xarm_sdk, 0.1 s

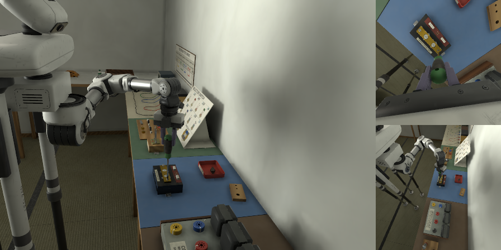R 589 104 231, 2 0 -100, 92 -39 2, 31. Base. Camera 491 -907 709, 16 92 -37, 99 -14 7
arm.set_servo_cartesian([588.9, 104.4, 230.8, 178.9, -0.3, 66.8])
arm.set_gripper_position(241)
base.move(0.0, 0.0, 0.0)

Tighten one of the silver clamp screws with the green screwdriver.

arm.set_servo_cartesian([587.7, 105.4, 226.8, 179.0, -0.2, 37.8])
arm.set_gripper_position(168)
base.move(-0.1, 0.0, 0.0)
